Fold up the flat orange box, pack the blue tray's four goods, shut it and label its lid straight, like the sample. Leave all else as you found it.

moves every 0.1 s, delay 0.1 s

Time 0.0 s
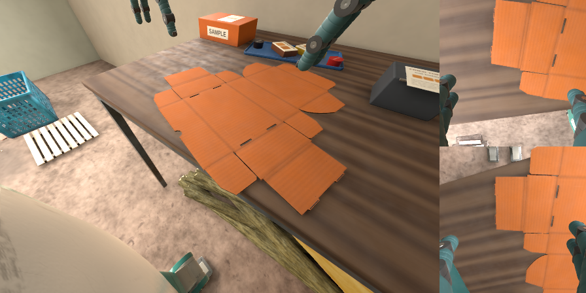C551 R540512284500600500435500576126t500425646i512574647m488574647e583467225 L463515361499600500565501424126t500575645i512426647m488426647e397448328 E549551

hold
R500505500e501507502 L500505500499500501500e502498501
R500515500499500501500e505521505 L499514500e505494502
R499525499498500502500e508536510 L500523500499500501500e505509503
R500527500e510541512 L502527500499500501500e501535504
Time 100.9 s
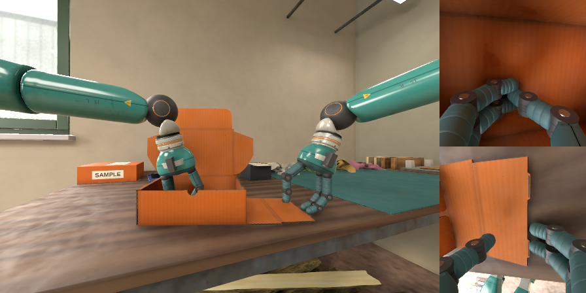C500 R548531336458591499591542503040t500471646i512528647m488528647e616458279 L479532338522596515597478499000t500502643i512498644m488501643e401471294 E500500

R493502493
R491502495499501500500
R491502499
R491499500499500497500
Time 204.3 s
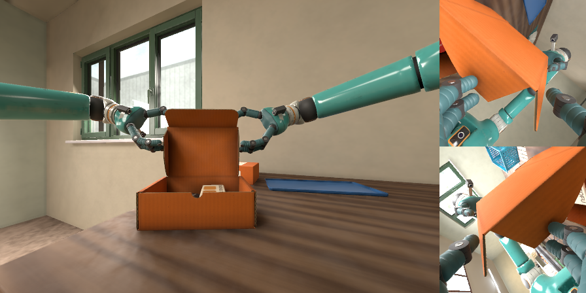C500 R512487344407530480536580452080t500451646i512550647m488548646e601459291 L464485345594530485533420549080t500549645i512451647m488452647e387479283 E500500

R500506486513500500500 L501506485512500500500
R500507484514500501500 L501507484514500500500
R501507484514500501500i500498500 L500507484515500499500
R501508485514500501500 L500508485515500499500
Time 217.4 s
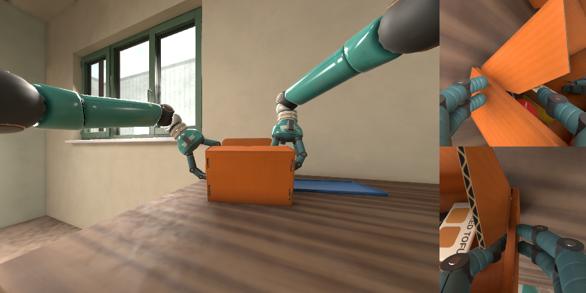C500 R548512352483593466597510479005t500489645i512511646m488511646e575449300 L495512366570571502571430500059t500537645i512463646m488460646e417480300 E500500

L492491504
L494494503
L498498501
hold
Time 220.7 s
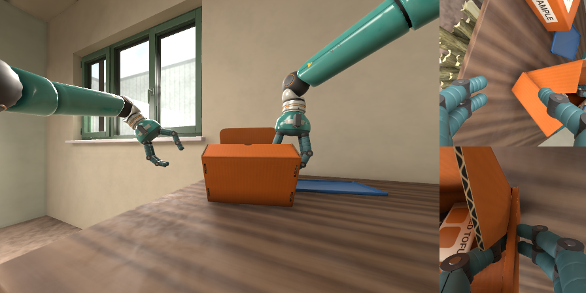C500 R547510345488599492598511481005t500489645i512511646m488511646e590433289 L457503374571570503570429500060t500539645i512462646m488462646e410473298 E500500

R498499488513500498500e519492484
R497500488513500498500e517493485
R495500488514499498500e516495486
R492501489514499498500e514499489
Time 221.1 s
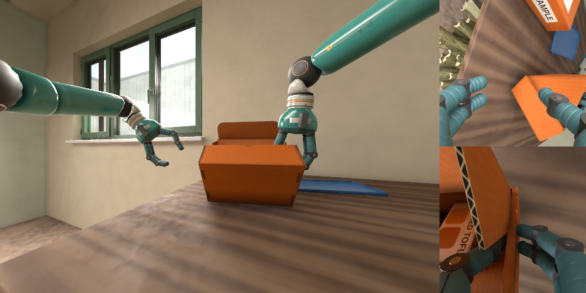C500 R546510341491599512598511484004t500490645i512511646m488511646e598429282 L457503374571570503570429500060t500539645i512462646m488462646e410473298 E500500

R491502490515499497500e511501492
R490503492515498497500e509503495
R489504493515497498500e506504498
R488506495515497498500e502503501
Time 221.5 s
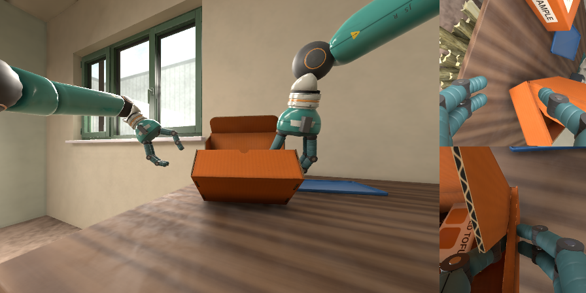C500 R542511337495594533599510489004t500490645i512511646m488511646e603429278 L457503374571570503571429500060t500539645i512462646m488462646e410472299 E500500

R488505496515498499500e497501503
R488506497515498499500e495501505
R488507498515497499500e493503507
R488508499514497499500
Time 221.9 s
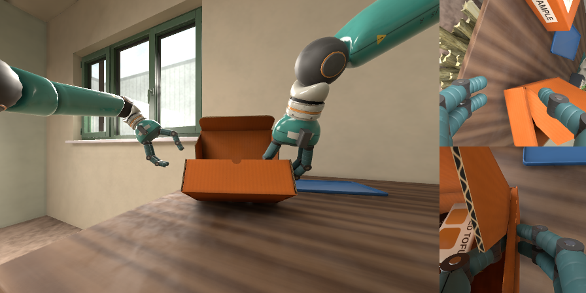C500 R537514336495584554599509495004t500490645i512511646m488511646e602430279 L457503374571570503571429500060t500539645i512462646m488462646e410473298 E500500

R488507501513497499500
R488507502512497499500
R489507502511497499500
R490506502511497500500
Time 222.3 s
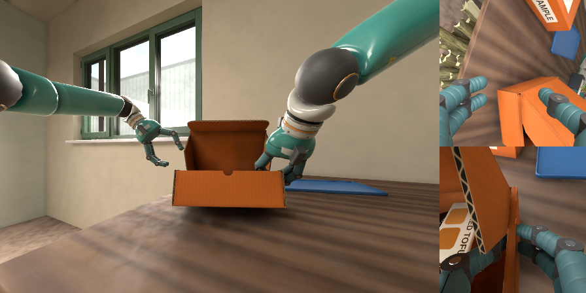C500 R533517336494574567600508500004t500490645i512511646m488511646e599434284 L457503374571571503571429500060t500539645i512462646m488462646e410472298 E500500

R491506502510497500500
R492506503509498500500
R493506502508498500500
R494505501507498500500
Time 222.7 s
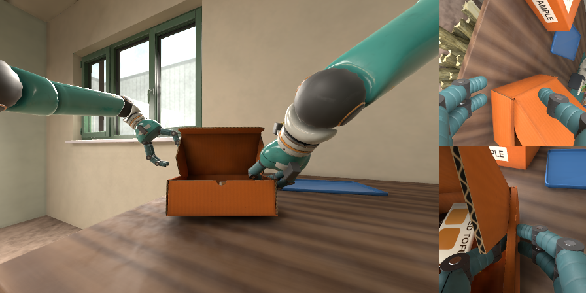C500 R528519338491562578600507506004t500490645i512511646m488511646e595439289 L457503374571571503571429500060t500539645i512462646m488462646e410472298 E500500

R496505500506499500500e492507507
R497504500505499500500
R498504499505499500500
R500504498504500500500
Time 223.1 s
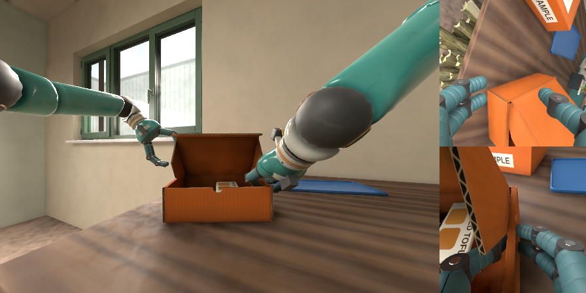C500 R527521338489555583599506509004t500490645i512511646m488511646e592443292 L457503374571571503571429500060t500539645i512462646m488462646e410473298 E500500

R500503498503500500500
hold
hold
R500500500500500500500
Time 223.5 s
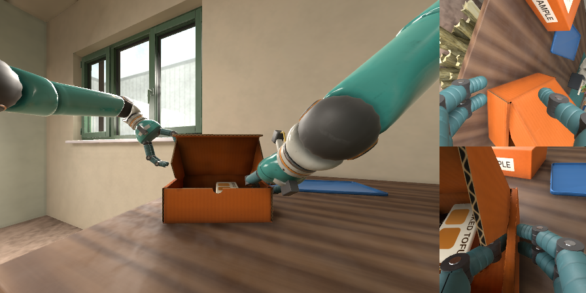C500 R527522338489552585599506509004t500490645i512511646m488511646e592446293 L457503374571570503571429500060t500539645i512462646m488462646e410473298 E500500

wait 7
Ri500489496 L501500500
Rt500507497i500495498m500494498 L508502499
R500501499499500500500t500499500i500500499m500501500 L517505499
R500500499t500498500i500502500m500502500 L530510498
R500499499t500497500i500503500m500503500 L542513497
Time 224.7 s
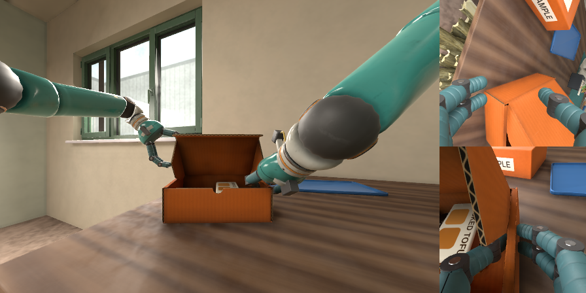C500 R527522337489552585599506509006t500489645i512512646m488512646e592445293 L461504374571571503571429500060t500539645i512462646m488462646e411473299 E500500

Rt500497500i500503500m500503500 L548513496
R501497500t500491500i500508500m500508500 L549511495
R501494496496499500500t500488500i500510500m500510500 L548510495
R501491492492498501500 L549510496
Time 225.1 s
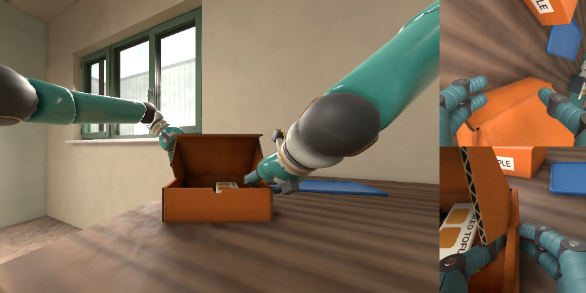C500 R527521337489553584599506509015t500484645i512516646m488516646e592445293 L480510372571571502571429500060t500539645i512462646m488462646e416477300 E500500

R502488488488497502500i500505500m500505500 L549509496
R503486486486497502500 L546508496
R503485485486496502500 L535506496
R504486486486495503500e519480475 L523505498
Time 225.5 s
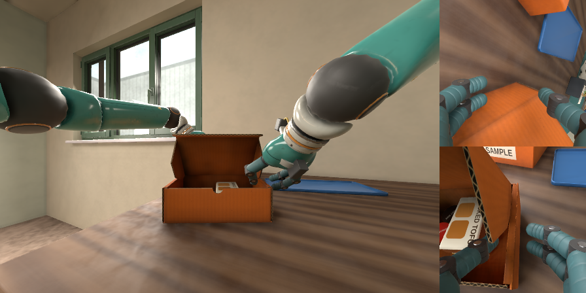C500 R527518333486563576599509511032t500474645i512524646m488524646e598437286 L499513371571571502571429500060t500539645i512462646m488462646e426480303 E500500

R511491491487494507500 L511502499
R519495495489492510500
R524497496491490512500e546515460
R524498497492490512500t500496500i500505500m500505500e542519461
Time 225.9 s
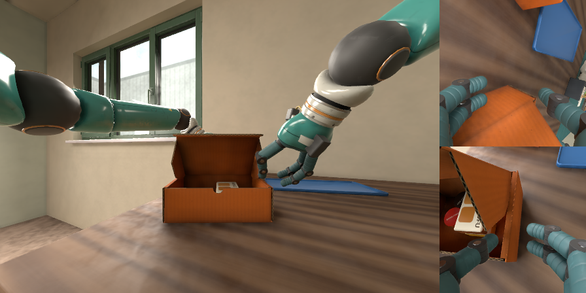C500 R532513327472576559596522518033t500474645i512525646m488525646e611433273 L508515370571571503571429500060t500539645i512462646m488462646e430480303 E500500

R522496498492492512500t500487500i500513500m500513500e531517466
R520494499492492511500e522513472
R517490500491493510500i500509500m500509500e516510478
R515485501490495509500e511508484
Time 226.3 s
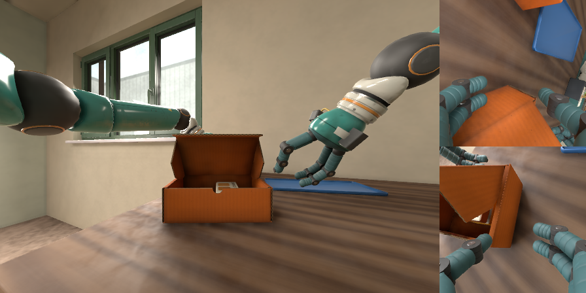C500 R541511326452575545587541526052t500464645i512534646m488534647e625441258 L507515370571571503571429500060t500539645i512462646m488462646e430480303 E500500

R512480500489495509500e508509489
R509476500488494510500e505506494
R505472499488494510500e501501499
R495467496489496510500
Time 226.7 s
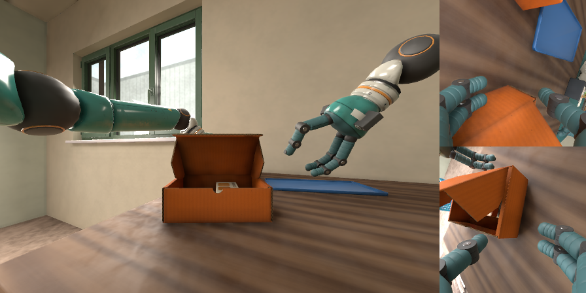C500 R546504326440573532580555524059t500461645i512538646m488538647e629444253 L507515370571571503571429500060t500539645i512462646m488462646e430480303 E500500

R486464493490497508500 L500501500
R479462492491498507500
R475462492492498506500
R473464491492498506500
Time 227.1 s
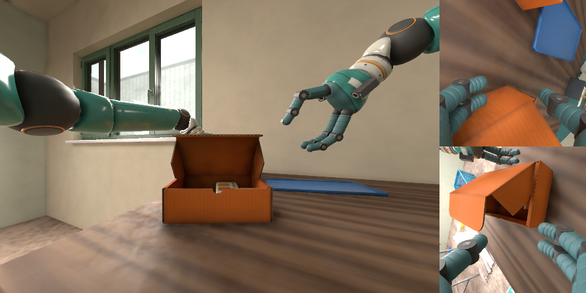C500 R541487324428568516570570518059t500461645i512538646m488538647e628442254 L507515370571571503571429500060t500539645i512462646m488462646e430480303 E500500

R471470492493499505500e488487512
R463484496496499503500
R456496498
R453503499499500501500
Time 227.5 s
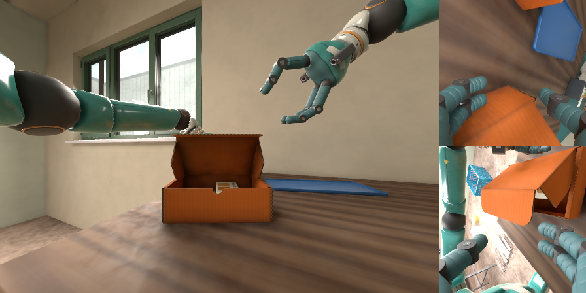C500 R528475321424564508564575512059t500461645i512538646m488538647e623437260 L507515370571571503571429500060t500539645i512462646m488462646e430480303 E500500

R453505500e476488524
R453506500e472486524
R457505499
R469504499
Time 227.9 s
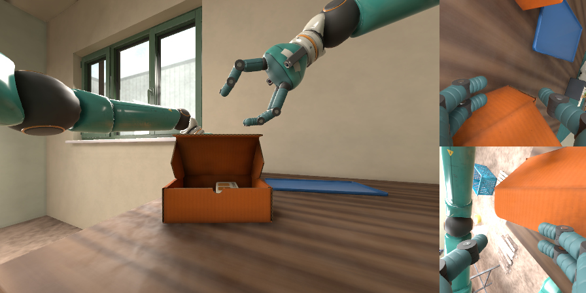C500 R507476320423564507564576512059t500461645i512538646m488538647e612432271 L507515370571571503571429500060t500539645i512462646m488462646e430480303 E500500

R481502500
hold
R498500500
hold
